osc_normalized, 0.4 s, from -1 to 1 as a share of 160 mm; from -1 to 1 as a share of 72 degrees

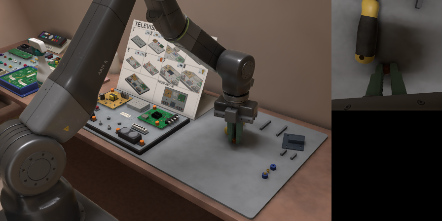R 601 -125 726, 0 0 -100, 25 -97 0, 11. Base. Camera -167 -620 1355, 61 61 -50, 68 -73 -7

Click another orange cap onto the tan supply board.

[-0.003, 0.010, 0.118, 0.000, 0.000, 0.000, 1.00, 0.000, 0.000, 0.000]
